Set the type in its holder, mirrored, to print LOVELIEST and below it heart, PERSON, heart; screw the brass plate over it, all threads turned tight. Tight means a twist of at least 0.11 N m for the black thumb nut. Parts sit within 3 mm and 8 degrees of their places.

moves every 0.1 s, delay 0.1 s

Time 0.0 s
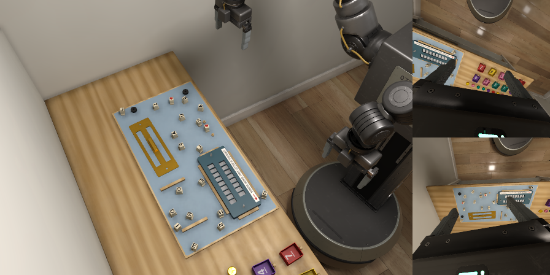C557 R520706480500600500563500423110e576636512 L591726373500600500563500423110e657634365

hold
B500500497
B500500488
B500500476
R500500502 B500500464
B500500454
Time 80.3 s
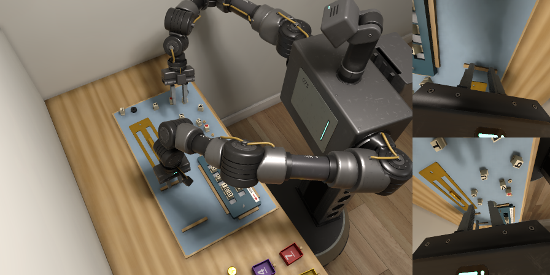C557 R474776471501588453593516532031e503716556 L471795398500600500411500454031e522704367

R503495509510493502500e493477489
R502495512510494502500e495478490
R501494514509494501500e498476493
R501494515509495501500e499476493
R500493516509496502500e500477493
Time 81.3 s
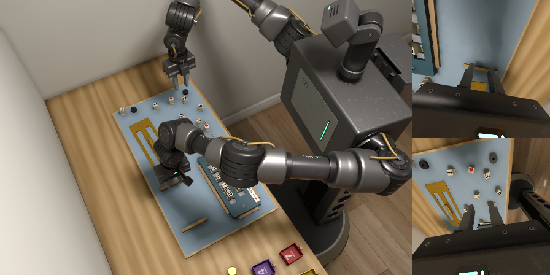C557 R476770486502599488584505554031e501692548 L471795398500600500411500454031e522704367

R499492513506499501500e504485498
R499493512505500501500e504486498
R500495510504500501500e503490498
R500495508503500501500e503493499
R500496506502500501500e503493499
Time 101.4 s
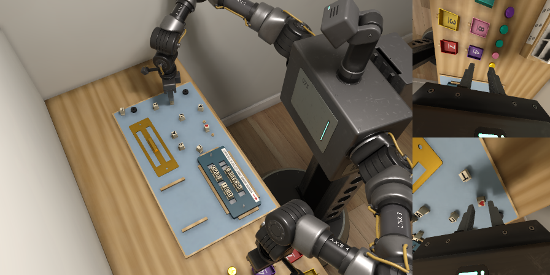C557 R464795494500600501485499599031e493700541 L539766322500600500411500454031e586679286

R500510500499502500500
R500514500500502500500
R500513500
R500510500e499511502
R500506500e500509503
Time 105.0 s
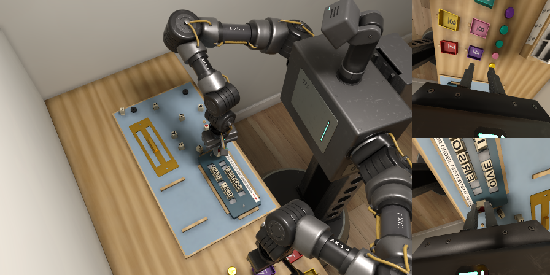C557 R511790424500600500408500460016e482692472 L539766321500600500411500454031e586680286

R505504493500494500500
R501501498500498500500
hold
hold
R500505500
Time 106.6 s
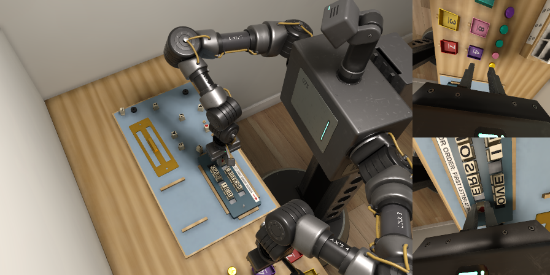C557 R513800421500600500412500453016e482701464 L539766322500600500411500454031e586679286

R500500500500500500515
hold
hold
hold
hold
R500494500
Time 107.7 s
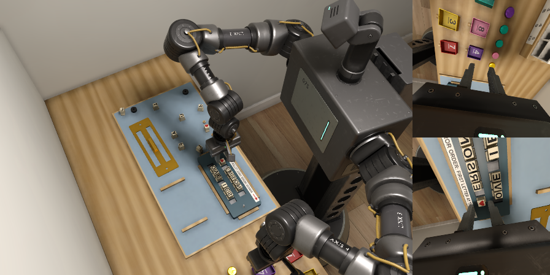C557 R513794422500600500412500453031e482696466 L539766322500600500411500454031e586679286

R489495535500509500500
R485498545500512500500e494496547
R483500552500514500500e495497557
R483500554500515500500e498500562
R482501555501515500500e502503565
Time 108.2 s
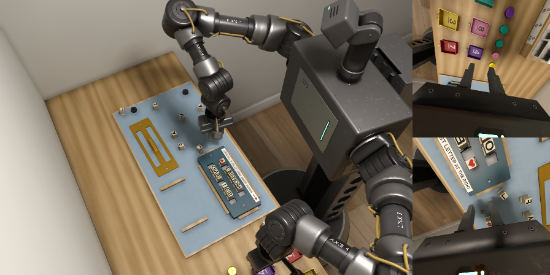C557 R506791444500600499404500473031e480693488 L539766322500600500411500454031e586680286

R482502555501515500500e507505567
R483503554500515500500e513507566
R483504553500515500500e517508565
R485505548501513500500
R486505542501511500500
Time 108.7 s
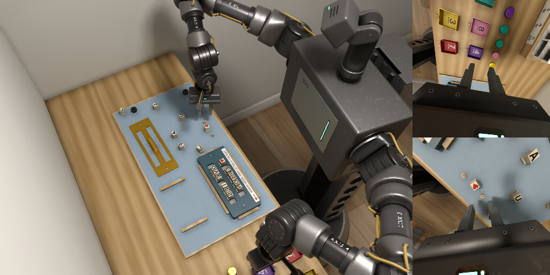C557 R497792474500600499400500501031e485696524 L539766322500600500411500454031e586680286

R490506529500508500500
R494506518500505500500
R497504508
hold
hold
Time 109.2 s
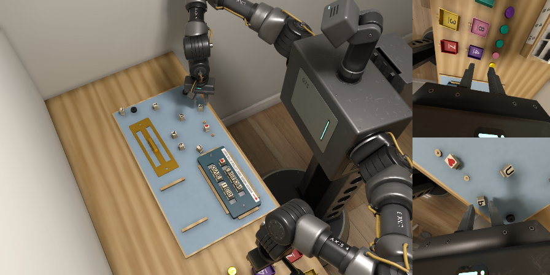C557 R493795485500600500401501511031e492701540 L539766322500600500411500454031e586679286

hold
R500505499
R500511499
R500514499
R500512500
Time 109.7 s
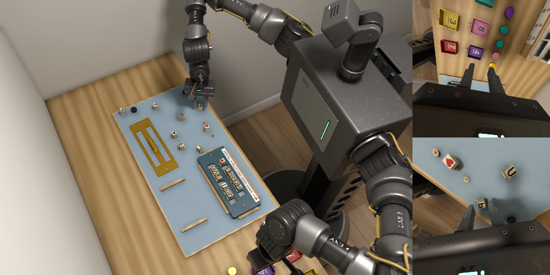C557 R493798485500600500401500511031e492702540 L539766322500600500411500454031e586679286

R500509500
R500506500500500501500
hold
hold
hold
R500500500500500500469
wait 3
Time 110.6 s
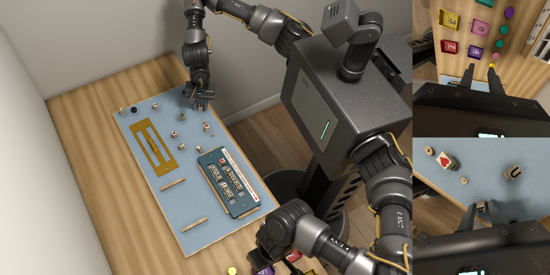C557 R493802485500600500401500511031e491705539 L539766322500600500411500454031e586679286

hold
hold
hold
hold
R500495500
R500487500
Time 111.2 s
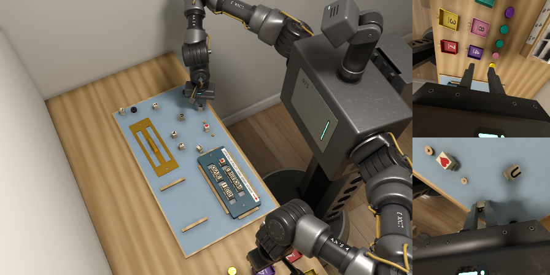C557 R493802485500600500401500511016e491705539 L539766322500600500411500454031e586679286

R501479500e504483500
R501474499501501500500
R502477495501506500500
R504485487500514499500
R507492478500523499500
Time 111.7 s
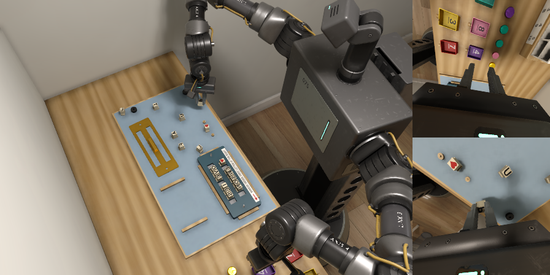C557 R494792484499600500401499515016e492698539 L539766322500600500411500454031e586679286

R511496469500533500500
R513498462500540500500e483489454
R514498458500544500500e484488448
R515498458500546500500e487490447
R515499458499547500500e491493447
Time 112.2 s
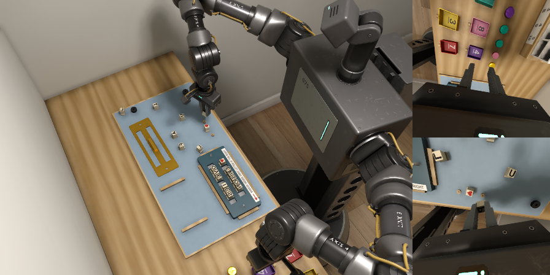C557 R499789467500600501428499570016e484692518 L539766322500600500411500454031e586679286

R515499458499546500500
R515499458500546500500
R514500457500546500500
R514501458499546500500
R515501458499547500500e506498451
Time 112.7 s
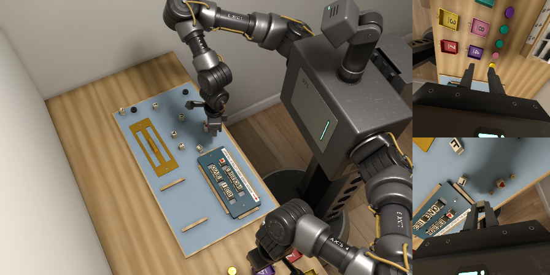C557 R507789444500600501506499600016e481689490 L539766322500600500411500454031e586679286

R515502458500546500500
R514502461500543500500
R512502465499539500500
R509503473499531500500
R506505482500520500500
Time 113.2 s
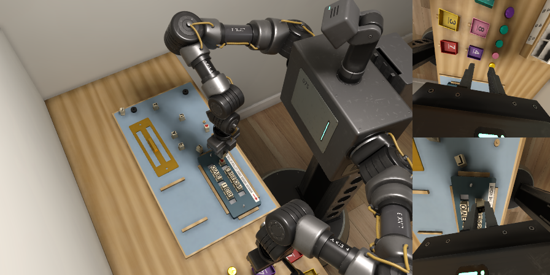C557 R514790422500600500577500564016e484690466 L539766321500600500411500454031e586679286

R503505491500511500500
R501502497
hold
hold
hold
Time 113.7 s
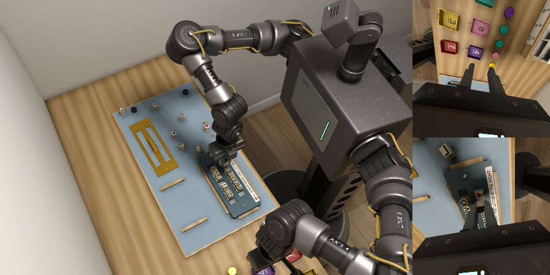C557 R515791417500600500588500547016e485692460 L539766322500600500411500454031e586679286

R500505500
R500511500
R500514501
R500513501e499507497
R500511500
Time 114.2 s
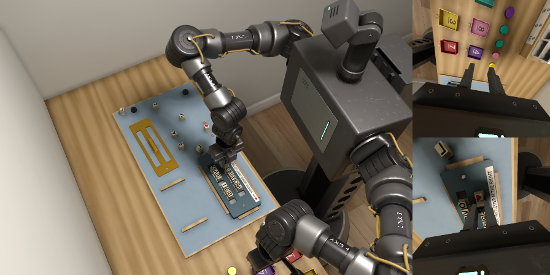C557 R515796417500600500588500548016e484696460 L539766322500600500411500454031e586680286

R500508500
R500506500
R500505500
hold
hold
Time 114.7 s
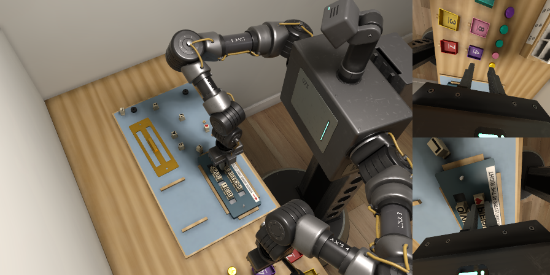C557 R515800417500600500588500548016e484699458 L539766322500600500411500454031e586680286

R500501500500500500515
hold
hold
hold
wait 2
R501498500
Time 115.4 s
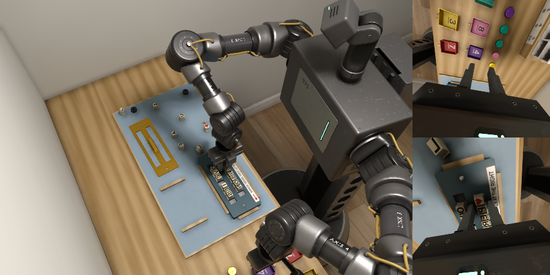C557 R515800417500600500588500548031e484699458 L539766322500600500411500454031e586680286

R500494500
R500488501
R500485501
R499484503500498500500
R496486510500491500500
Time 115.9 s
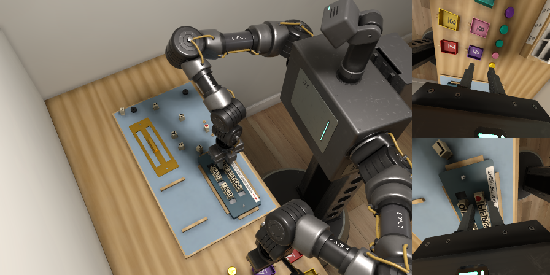C557 R515796417500600500588500548031e484695459 L539766322500600500411500454031e586680286

R493489518500483500500
R489495529500473500500
R485498539500465500500
R483500544500460500500e492496546
R482501546500458500500
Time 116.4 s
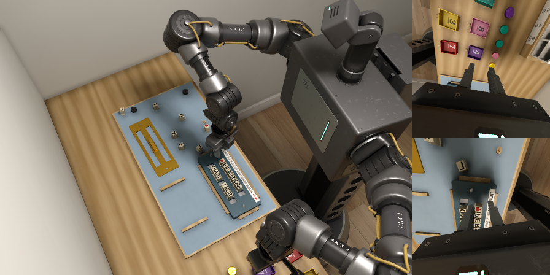C557 R511791429500600500563500577031e482691473 L539766321500600500411500454031e586680286

R483502545500458500500
R483504544500458500500
R484505541501461500500
R487505535501467501500
R491506524500476501500e503505528
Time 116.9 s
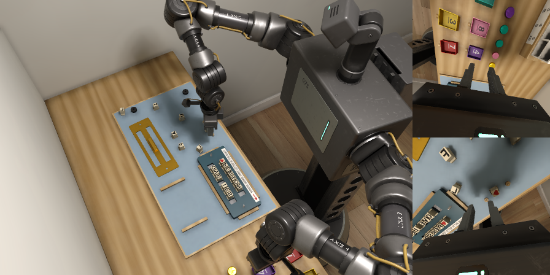C557 R502793453500600500492500600031e480693501 L539766322500600500411500454031e586679286

R494507515500485500500e502505517
R497505507500493500500
hold
hold
hold
